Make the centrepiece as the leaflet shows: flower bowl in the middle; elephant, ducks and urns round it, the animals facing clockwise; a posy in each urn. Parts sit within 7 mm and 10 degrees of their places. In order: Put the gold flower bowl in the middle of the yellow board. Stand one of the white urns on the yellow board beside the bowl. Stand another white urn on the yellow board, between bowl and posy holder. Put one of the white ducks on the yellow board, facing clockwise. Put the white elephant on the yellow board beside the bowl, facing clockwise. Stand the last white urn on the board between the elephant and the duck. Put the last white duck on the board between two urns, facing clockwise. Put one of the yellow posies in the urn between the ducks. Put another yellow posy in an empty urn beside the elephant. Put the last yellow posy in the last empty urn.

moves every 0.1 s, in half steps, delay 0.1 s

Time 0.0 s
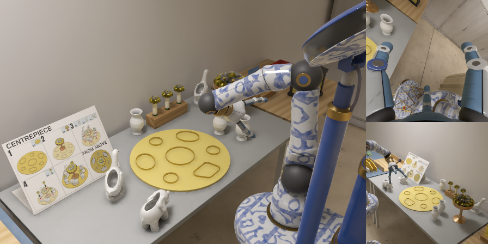C532 R565688574568549554567486427142t500418647i571541647m429541647e590618515

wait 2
R504500498500504503500
R506502495502508504500
R512502491504514508500
R517504488504518511500e503498490
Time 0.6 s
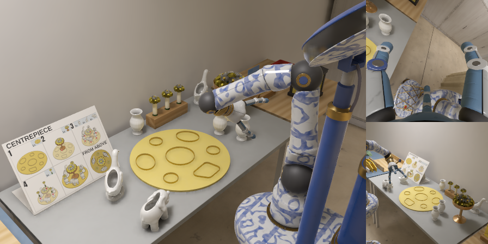C532 R567688573570551551563490423142t500418647i571541647m429541647e590618514

R520506483506524512500
R523508480508530516500
R524510475510536517500e499498482
R525510466511542518500e502500491
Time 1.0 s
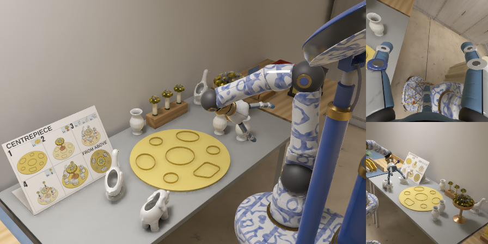C532 R571690569573555541549500413142t500418647i571541647m429541647e590618510

R525514466513548520500e498498486
R522516461516554519500e490498480
R515518456516560519500e486500479
R514520455517564518500e481500478
